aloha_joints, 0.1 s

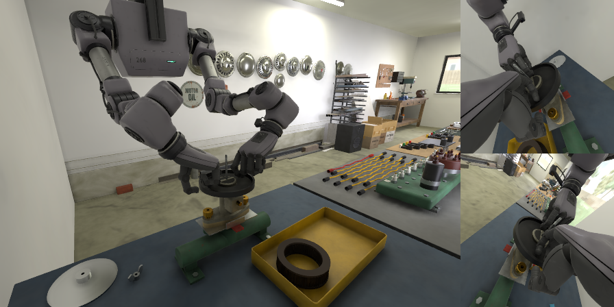R joints 37 -8 65 34 -92 -74, 590 -78 214, 1 8 -100, 12 99 8, 12, tips 15 27 108, 23 65 109, 5 43 74, -11 40 66, -27 37 59. L joints 39 -9 62 34 -92 -75, 591 64 213, 1 -9 -100, -9 99 -9, 12, tips 15 -27 108, 23 -66 110, 5 -44 74, -11 -40 66, -27 -38 60. Torso joints 683. Base. Camera 1036 -307 466, -79 54 -30, 57 82 -1
[0.673, -0.163, 1.088, 0.591, -1.604, -1.313, 0.13, 0.015, -0.027, 0.108, 0.023, -0.066, 0.110, 0.005, -0.044, 0.074, -0.011, -0.040, 0.066, -0.027, -0.038, 0.060, 0.653, -0.140, 1.131, 0.600, -1.613, -1.291, 0.13, 0.015, 0.027, 0.108, 0.023, 0.065, 0.109, 0.005, 0.043, 0.074, -0.011, 0.040, 0.066, -0.027, 0.037, 0.059, 0.683, 0.000, 0.000, 0.000]

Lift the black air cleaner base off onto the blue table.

[0.673, -0.163, 1.088, 0.591, -1.604, -1.313, 0.11, 0.015, -0.029, 0.108, 0.023, -0.064, 0.110, 0.005, -0.044, 0.074, -0.011, -0.040, 0.066, -0.027, -0.038, 0.060, 0.653, -0.140, 1.131, 0.601, -1.613, -1.291, 0.11, 0.015, 0.029, 0.108, 0.023, 0.065, 0.109, 0.005, 0.043, 0.074, -0.011, 0.040, 0.066, -0.027, 0.037, 0.058, 0.683, 0.000, 0.000, 0.000]
